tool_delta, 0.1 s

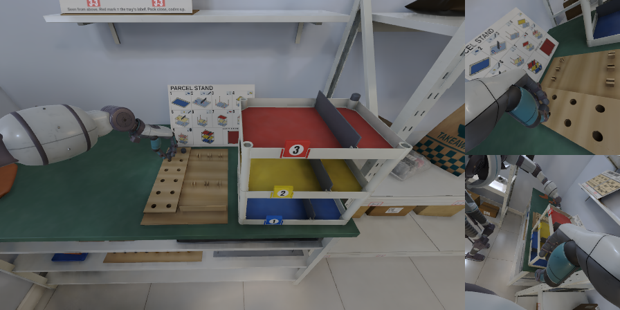R 523 192 196, 0 100 0, -95 0 33, 33, tips 21 31 153, 29 85 155, 6 85 154. L -287 531 599, 1 100 1, -69 1 -73, 12, tips 21 -41 153, 35 -73 155, 9 -73 154. Base. Head -1 42. Camera 594, 0 67 74, 100 0 0

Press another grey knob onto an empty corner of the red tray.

R500500500i500500499 L531488458499499500489t503477492i496515495m499512495 B500500500 E501500
